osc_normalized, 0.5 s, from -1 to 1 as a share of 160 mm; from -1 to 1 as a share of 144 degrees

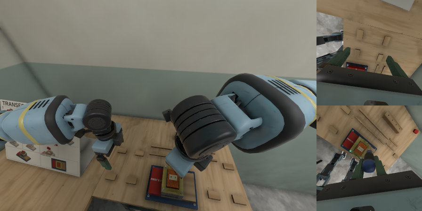R 345 -79 235, 24 -8 -97, 67 -71 23, 29. L 426 175 131, 0 0 -100, 99 -15 0, 106. Head 0 38. Camera 182 0 564, 79 0 -62, 0 -100 0

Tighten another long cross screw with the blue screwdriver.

[0.066, -0.024, 0.010, 0.009, 0.025, 0.001, 1.00, 0.000, 0.000, 0.000, 0.000, 0.000, 0.000, -0.93, 0.000, 0.000]
